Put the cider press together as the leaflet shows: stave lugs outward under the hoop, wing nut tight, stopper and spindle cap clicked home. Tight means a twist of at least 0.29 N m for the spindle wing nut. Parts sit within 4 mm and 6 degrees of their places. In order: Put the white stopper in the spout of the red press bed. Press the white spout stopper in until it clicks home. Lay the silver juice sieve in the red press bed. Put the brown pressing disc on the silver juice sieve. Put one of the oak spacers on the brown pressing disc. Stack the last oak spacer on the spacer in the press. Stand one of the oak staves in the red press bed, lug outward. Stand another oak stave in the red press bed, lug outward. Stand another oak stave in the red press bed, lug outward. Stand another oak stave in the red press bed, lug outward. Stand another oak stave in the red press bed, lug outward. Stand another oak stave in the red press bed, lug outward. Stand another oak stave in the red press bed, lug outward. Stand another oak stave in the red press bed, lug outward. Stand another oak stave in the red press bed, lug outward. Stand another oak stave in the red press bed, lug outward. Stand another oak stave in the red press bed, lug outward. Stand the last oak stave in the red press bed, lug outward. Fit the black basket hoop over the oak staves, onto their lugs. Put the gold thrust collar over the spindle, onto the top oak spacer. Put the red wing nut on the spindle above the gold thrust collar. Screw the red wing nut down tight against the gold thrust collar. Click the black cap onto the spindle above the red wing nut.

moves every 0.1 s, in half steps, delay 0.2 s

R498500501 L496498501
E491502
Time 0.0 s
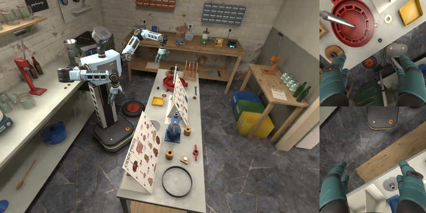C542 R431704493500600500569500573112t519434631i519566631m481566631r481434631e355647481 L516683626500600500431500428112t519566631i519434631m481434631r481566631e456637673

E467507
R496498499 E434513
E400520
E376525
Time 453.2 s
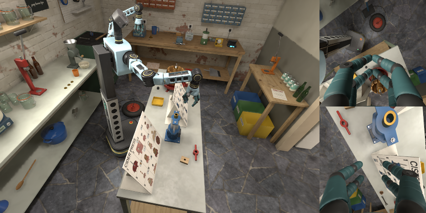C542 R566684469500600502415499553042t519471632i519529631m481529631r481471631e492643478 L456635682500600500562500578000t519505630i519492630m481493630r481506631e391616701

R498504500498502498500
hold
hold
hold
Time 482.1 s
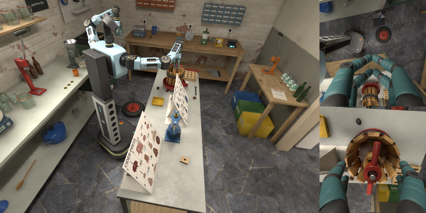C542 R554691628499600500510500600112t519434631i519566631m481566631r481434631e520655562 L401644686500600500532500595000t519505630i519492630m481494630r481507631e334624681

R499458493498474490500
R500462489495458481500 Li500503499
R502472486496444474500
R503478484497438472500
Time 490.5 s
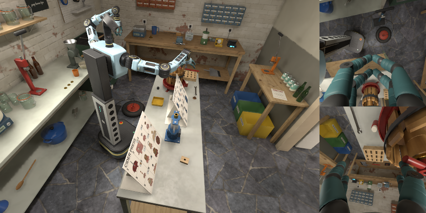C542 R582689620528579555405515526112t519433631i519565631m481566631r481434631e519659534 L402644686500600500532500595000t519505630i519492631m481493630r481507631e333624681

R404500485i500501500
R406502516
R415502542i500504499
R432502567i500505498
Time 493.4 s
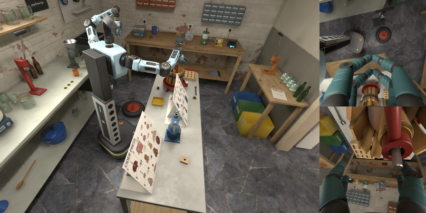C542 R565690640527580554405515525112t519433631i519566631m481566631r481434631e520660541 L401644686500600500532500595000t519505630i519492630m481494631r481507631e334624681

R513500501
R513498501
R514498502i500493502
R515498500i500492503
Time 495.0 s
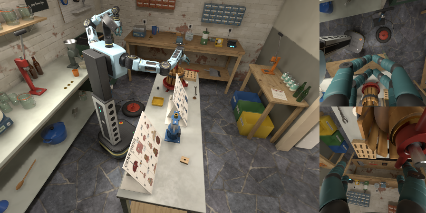C542 R570689641526580554404515525112t519433631i519569630m481566631r481434631e520660545 L401644686500600500532500595000t519505630i519492630m481493630r481507631e334624681

R491494496503502497500t500512500i500495502m500488500r500512500
R479482493t500512500i500497502r500512500
R473454493t500511499i500498501m500490499r500511499 Li500504499
R475428492t500511500m500490500r500511500
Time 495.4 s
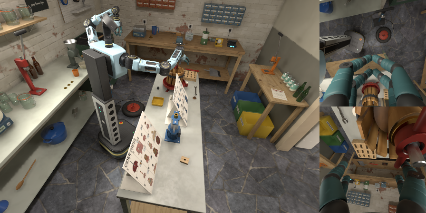C542 R570689641527580554405515525112t519440631i519568630m481560632r481439631e520660544 L401644686500600500532500595000t519505630i519492630m481493630r481507631e334624681

R473420491498492499500t500512500m500489500r500511500
R466432488495484502500t500513500m500488500r500512500
R439454474488472503500t500512500m500489500r500512500
R407474458485462504500t500512500m500489500r500512500
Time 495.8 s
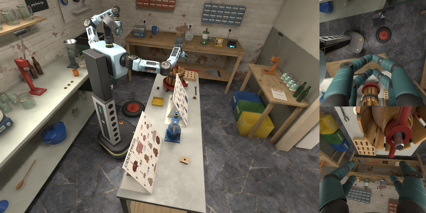C542 R566679639528579555405516525096t519455631i519566631m481548631r481453631e520658542 L402643685500600500532500595000t519505630i519492630m481493630r481507631e334624681

R376488443481452505500t500505500m500488500r500511500
R358494435479446504500t500505500m500495500r500505500
R348500433474442504500m500495500r500504500
R348510433473440502500t500504499i500494502m500495499r500505499
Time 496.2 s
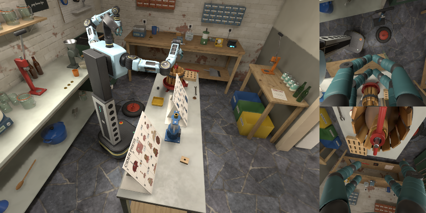C542 R552673634516583553401516504082t519468631i519566631m481535631r481466631e519655537 L402644686500600500532500595000t519505630i519492630m481493630r481507631e334624681

R353534437471436501500t500510497i500481504m500484496r500516496
R364562442470432498500t499500500i500490500m500499500r500501500
R388598452469428496500t500497501i500493498
R415628464468428493500i500496497 Lm500504498
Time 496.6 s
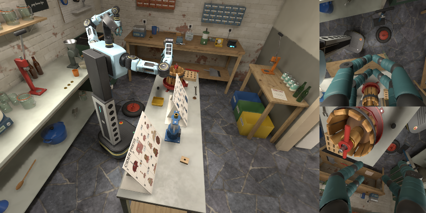C542 R522676621497592540408514463065t519476629i519556634m481524630r481477630e517655527 L401644686500600500532500595000t519505630i519492630m481493630r481507631e334624681

R448650478471434492500i500493499e506526518
R472660490476440490500i500490499m500501500 Lr500496498
R487664495479444487500i500489500 Lm500504499
R493664497482446486500i500489500
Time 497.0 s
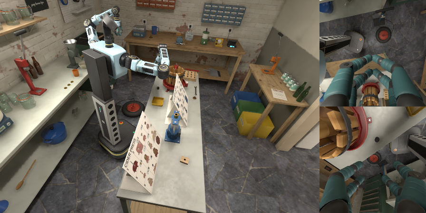C542 R509696615490597522429509430063t519471631i519551631m481529631r481472631e517658528 L401644686500600500532500595000t519505630i519492630m481494630r481507631e334624681

R494662498485450485500i500488500
R496652498487454484500i500488500
R496624498491462485500t500507499i500492499m500490498r500509498
R496590498495472487500t500514497i500484497m500480495r500520495
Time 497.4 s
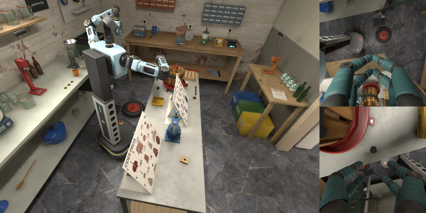C542 R507725614492599507457503410051t519471631i519538631m481529631r481471631e518665534 L401644686500600500532500595000t519505630i519492630m481494631r481506630e334624681

R499550497499484491500t500499500i500497500m500502500r500498500
hold
R499504497501498498500 Li500503498m500503498
hold
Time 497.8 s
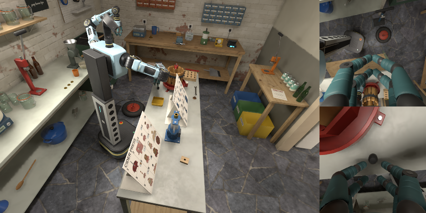C542 R507744614499600501476501403033t519477630i519525630m481521630r481480630e517672539 L401644686500600500532500595000t519505630i519492630m481494631r481507630e334624681

hold
Ri500501500 Li500503499r500497499
hold
hold
hold
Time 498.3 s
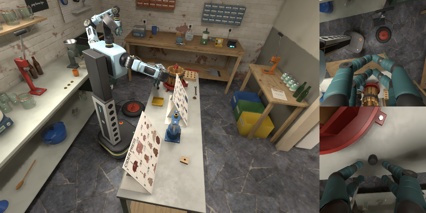C542 R507744614499600501477501403041t519471631i519528631m481529631r481471631e517672539 L401644686500600500532500595000t519505630i519492630m481493630r481506630e334624681

hold
R500500500
hold
hold
Li500504499
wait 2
R496516498
R494532498498500499500
R492544499
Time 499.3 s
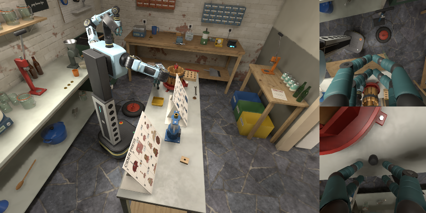C542 R507744614499600501477501403041t519471631i519529631m481529631r481471631e517672539 L401644686500600500532500595000t519505630i519492631m481493630r481507631e334624681

R492542499e498512514
R494530498499500497500
hold
hold
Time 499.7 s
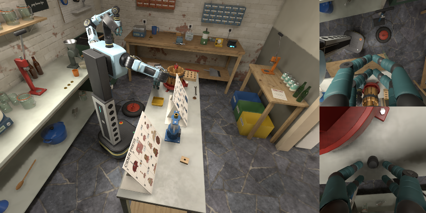C542 R506751614499600500476500403041t519471631i519529631m481529631r481471631e517675541 L401644686500600500532500595000t519505630i519492631m481493630r481507631e334624681

hold
hold
Lm500504499
hold
Lr500496498
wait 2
Rt500511500i500488500m500489500r500511500
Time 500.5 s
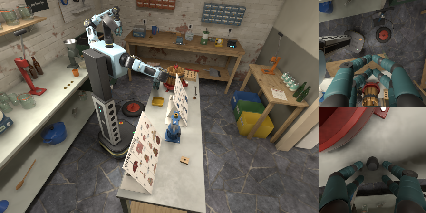C542 R506753614500600500477500403041t519471631i519529631m481529631r481471631e517675542 L401644686500600500532500595000t519505630i519492631m481494630r481507630e334624681

hold
Rt500512500i500488500m500488500r500512500
Rt500502499i500496499m500496499r500504499
Rt500513495i500478491m500481492r500519492
Rt500524487i500463477m500467480r500533480
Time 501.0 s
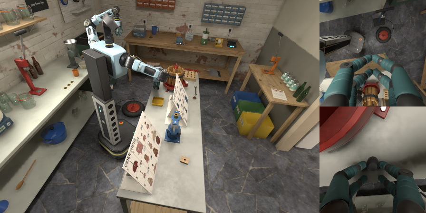C542 R506753614500600500477500403024t519480631i519521632m481519631r481481631e517675542 L401644686500600500532500595000t519505630i519492631m481494630r481507630e334624681

Rt500529483i500457470m500464474r500536474
Rt500528484m500475481r500525481
R498484499t500530484i500455469m500473480r500527480 Li500503498
R498460499m500473481
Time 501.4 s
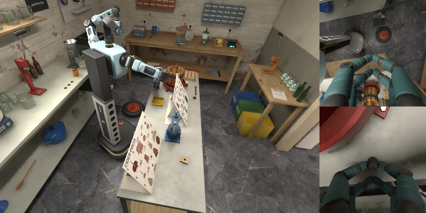C542 R506753614500600500477500403021t519482630i519519631m481505625r481495625e517675542 L401644686500600500532500595000t519505630i519492631m481494630r481507630e334624681

R498422499 Lm500503499r500497499
R498386499 Li500503499
R501354498
R499338497
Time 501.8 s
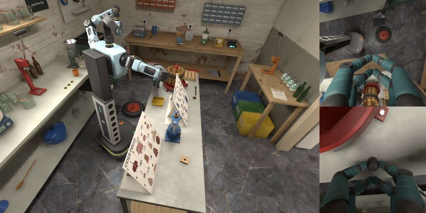C542 R506747614501600500477500403021t519483629i519519631m481505625r481495625e517673540 L401644686500600500532500595000t519505630i519492630m481494631r481507630e334624681

R499332497
R500332500
R506332502e509452524
R517332505e509450530
